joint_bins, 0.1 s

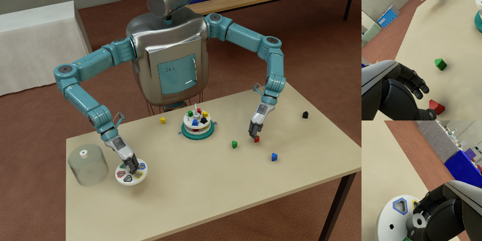R joints 111 65 -108 87 91 -44 4, 601 -385 112, 1 -1 -100, 95 31 0, 22, tips 16 27 124, 24 64 125, 6 64 126. L joints 83 38 -76 76 92 -56 -28, 612 167 53, -1 0 -100, -51 86 0, 29, tips 15 -25 124, 24 -69 125, 6 -69 125. Torso joints 234. Base. Camera 1399 -414 941, -74 23 -64, 38 92 -10

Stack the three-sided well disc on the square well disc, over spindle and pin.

132 128 125 133 139 128 113 18 128 128 128 128 128 128 128 128 128 128 128 128 128 128 128 128 78 128 128 128 128 128 128 128 128 128 128 128 128 128
